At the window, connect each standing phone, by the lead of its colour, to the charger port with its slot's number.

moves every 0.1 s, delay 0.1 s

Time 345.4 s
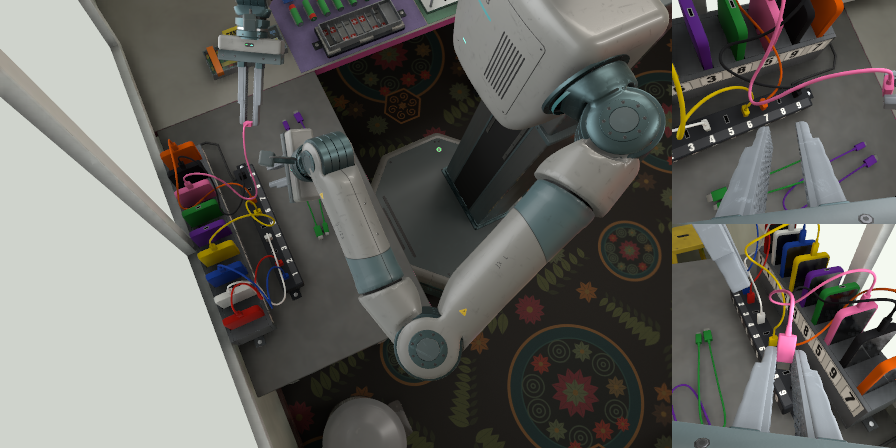C573 R468754381491559420401500512016e488697517 L481753354457585530492464593025e552711262

R542532455 L546509486518515501500
R542532455 L542514492516513501500
R540531457 L534519500514510501500
R535526464499500500500 L523523508509507500500
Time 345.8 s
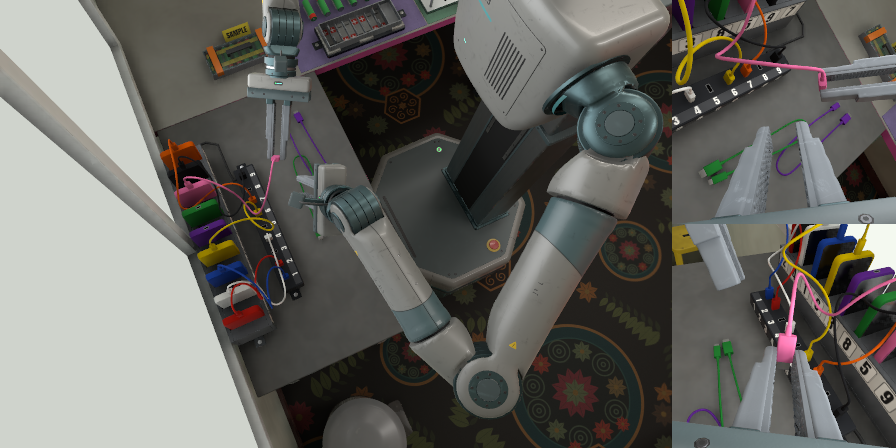C573 R481765366491559420401500512016e485715504 L495758350462577552506446584025e573716250

R527520472 L513523513
R516512484 L505516511
L502509507500500500500
hold
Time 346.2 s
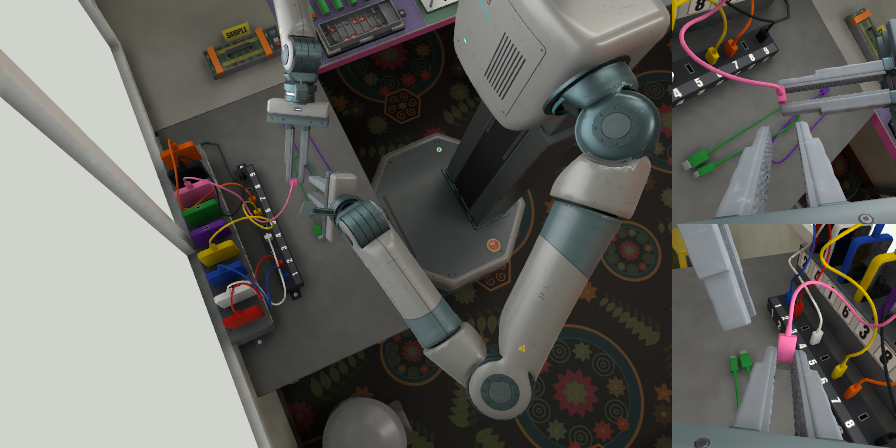C573 R488770358491559420401500512016e486725497 L498764354465575556509443582025e576721251

hold
hold
L501499500
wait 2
R501499501
L500499501
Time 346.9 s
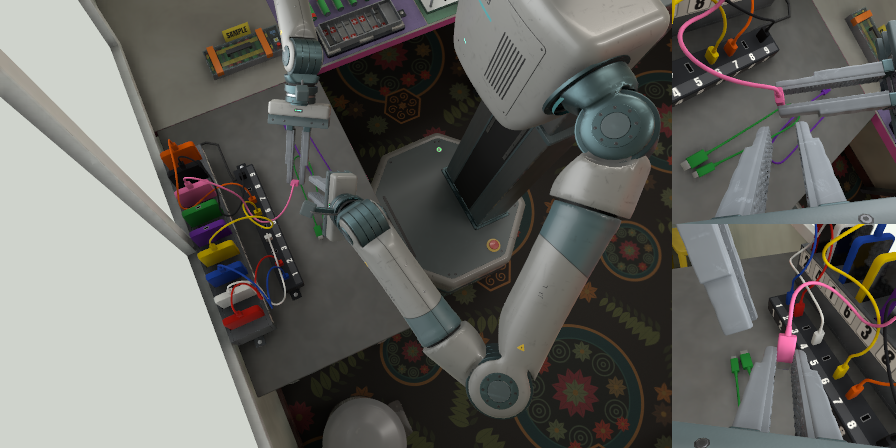C573 R488770358491559420401500512016e486725497 L498764354464575556508443582025e576721251

R501499501
hold
L501500500
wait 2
L494500501
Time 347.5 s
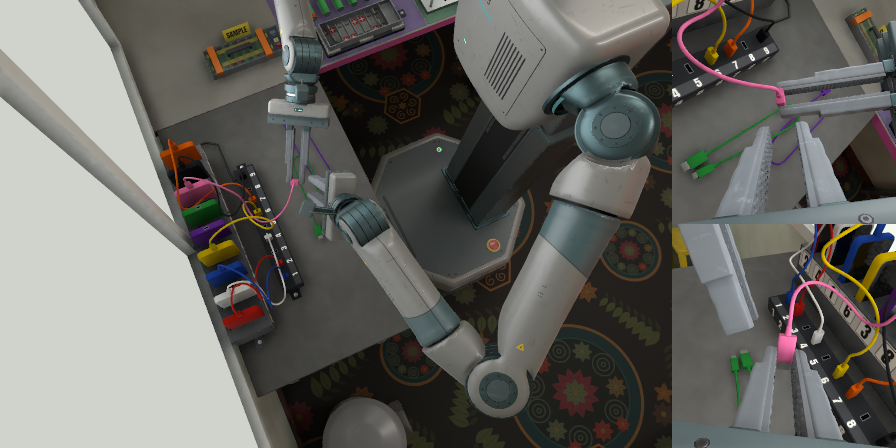C573 R488770358491559420401500512016e486725497 L498764354464575556508443582025e576721252

L487501503
L480501504
L479502505499500500500
L479502504
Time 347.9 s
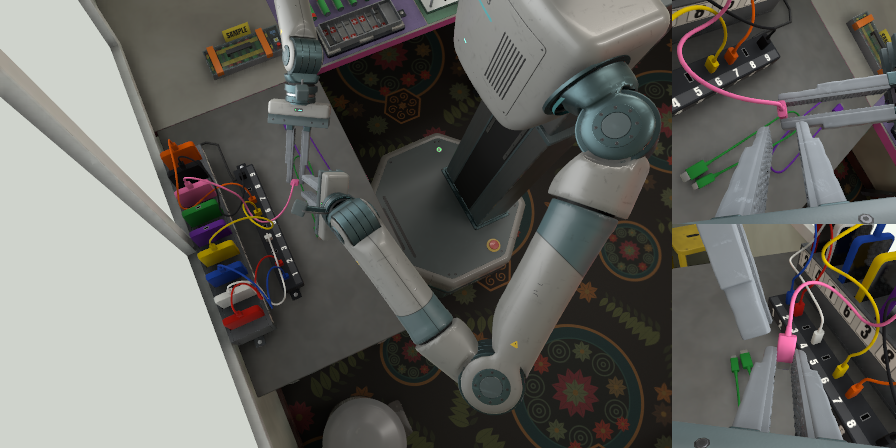C573 R488770358491559420401500512016e486725497 L493765355464575556508443582025e573721253

L482501504
R501499500 L488500503
hold
hold
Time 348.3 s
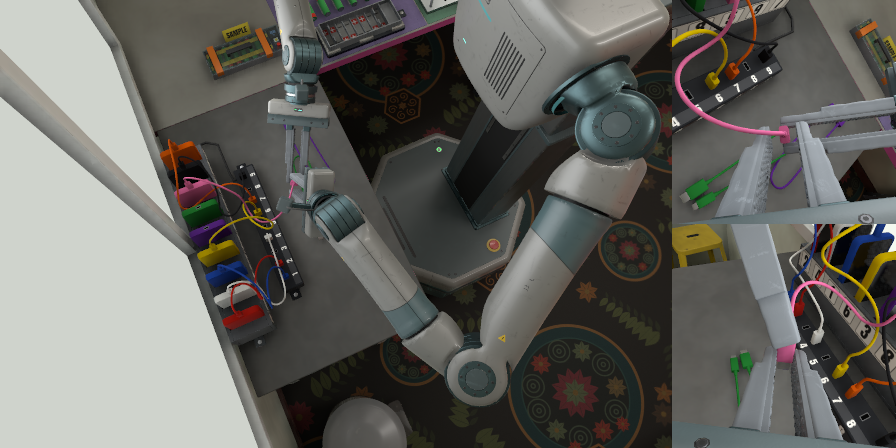C573 R488770358491559420401500512016e486725497 L487765356465576555508444582025e568722256

L501499500500500501475
hold
hold
hold
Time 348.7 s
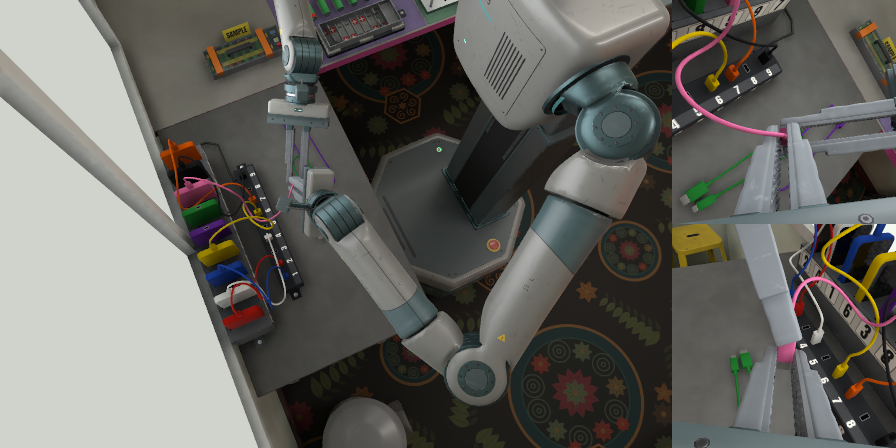C573 R488770358491559420401500512016e486725497 L487765356464575555509444582008e568722256

R501499500500500500514
hold
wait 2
R501498502
R502491512
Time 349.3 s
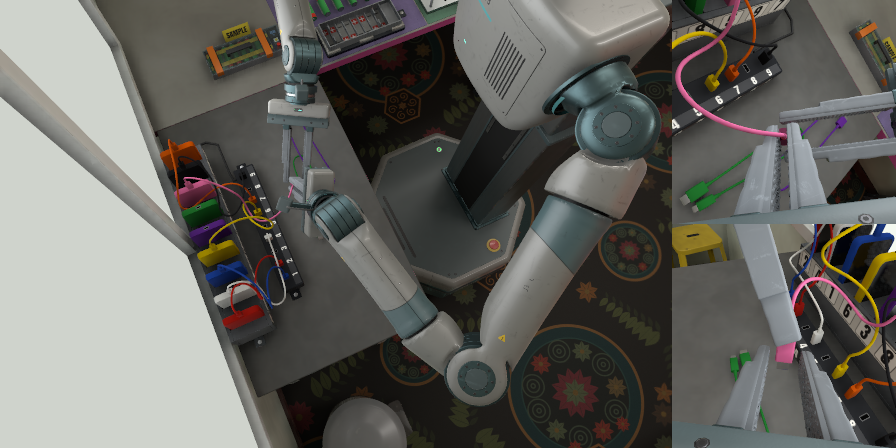C573 R488770358491559420401500512030e486725497 L487765356464575555509444582008e568722256

R502483524500500500503
R497476540 L501499500
R488475551499499500504 L500500500499499500500
R476479555499497500500 L497503497495496500500e491496503
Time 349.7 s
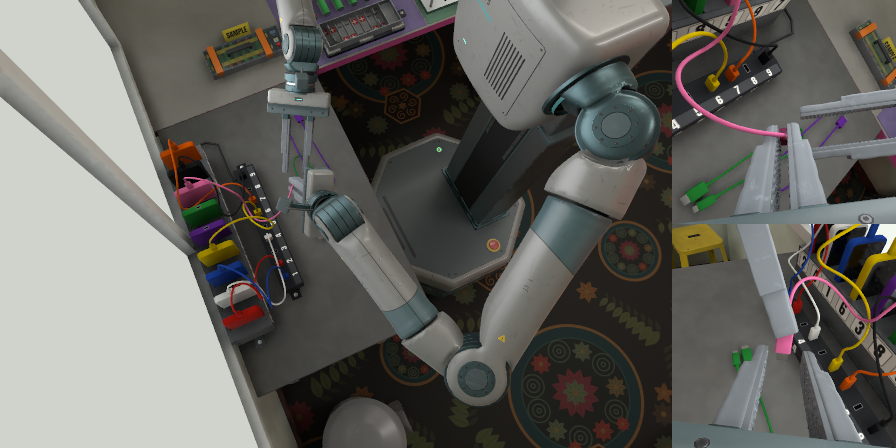C573 R488766365491559420401500512033e487720504 L487765356464575555509444582008e568722256

R466485554499495500505e509436545 L494506495491493499500
R463490546e506441533 L493508492488491499500
R465493539499497500500e506452524 L492508492488491499500
R469495533499497500500 L493507492489491500500
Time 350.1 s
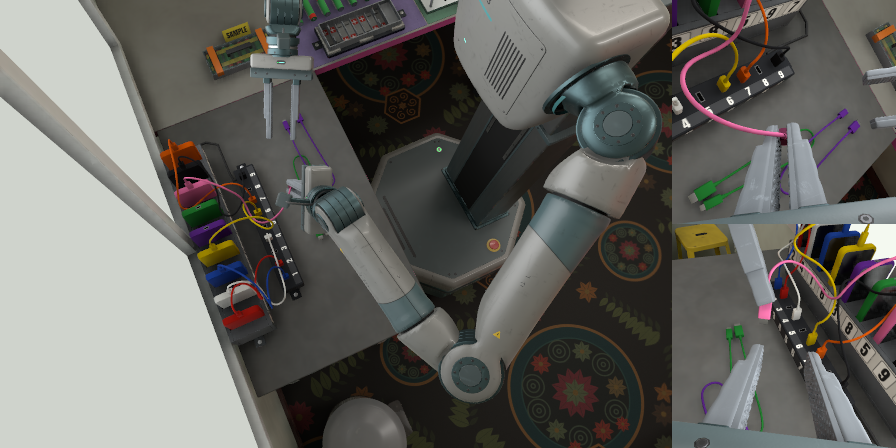C573 R477760385494558419400500507042e492697521 L485768354461580545502452588008e563721258

R473496530 L493508491488490499500
R475496527500498501500 L492509489486488499500
R483496520500498501503 L490510488484486498500
L489510488483486498500
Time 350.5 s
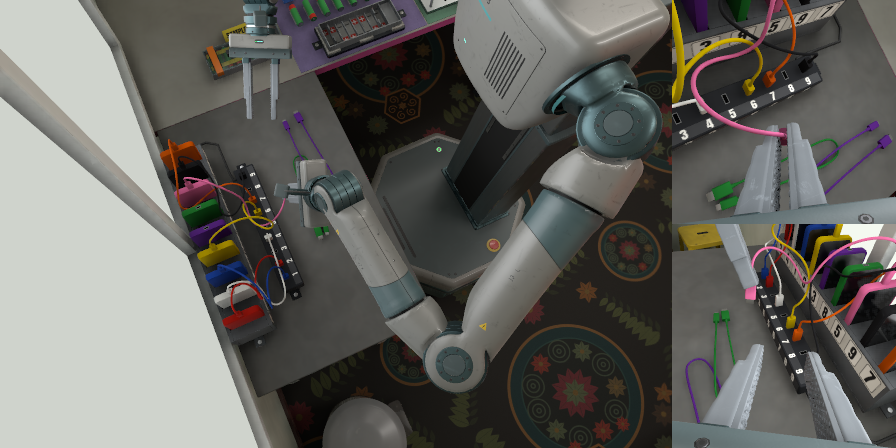C573 R468760394496558418400500505042e494690525 L482770352458585531493463593008e559721262

R498498503 L489510487483485497500
L490510486483485497500
R501499499500500500500 L488512485483485497500
L486513485484486497500
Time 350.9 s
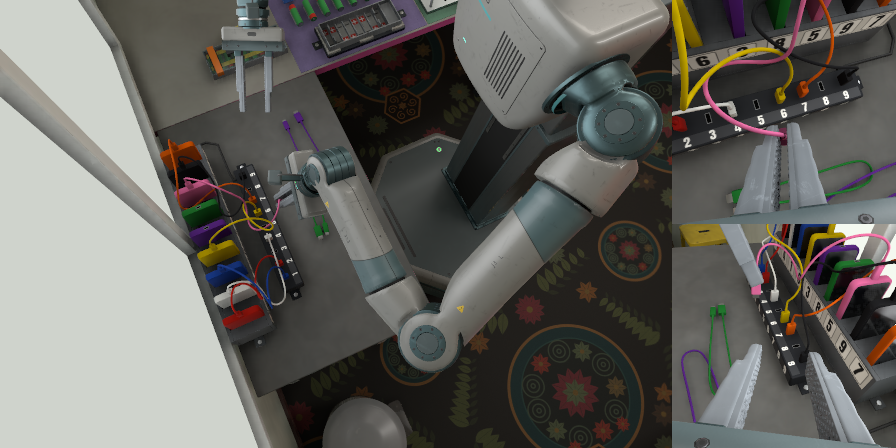C573 R466759397497557418400499503045e495690527 L478774348457590506476482595008e549721270

L482514485487488497500
L480514486491492498500
L480513487495496499500e489498511
L482512489
